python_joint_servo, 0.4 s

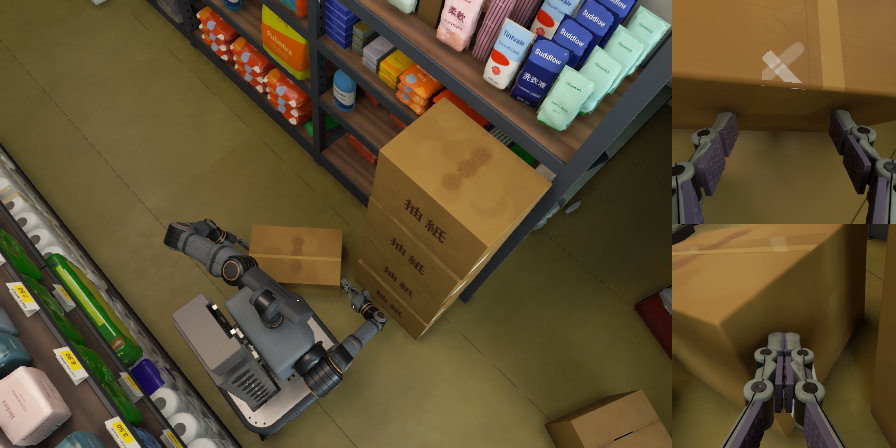R joints 14 -8 41 75 -75 73, 427 87 133, 4 97 -22, 96 -10 -26, 0. L joints -59 66 74 155 -51 -117, 173 459 129, 33 -60 -73, -64 -71 30, 75. Torso joints 146. Camera -51 -390 2277, 27 31 -91, 77 -63 1
right.servo_j([0.243, -0.146, 0.722, 1.309, -1.304, 1.277])
right.gripper.move(0.000)
left.servo_j([-1.025, 1.152, 1.293, 2.700, -0.895, -2.042])
left.gripper.move(0.075)
torso.move(0.146)

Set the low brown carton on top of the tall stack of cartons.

right.servo_j([0.263, -0.138, 0.699, 1.276, -1.359, 1.360])
left.servo_j([-0.910, 1.126, 1.268, 2.545, -0.954, -1.960])
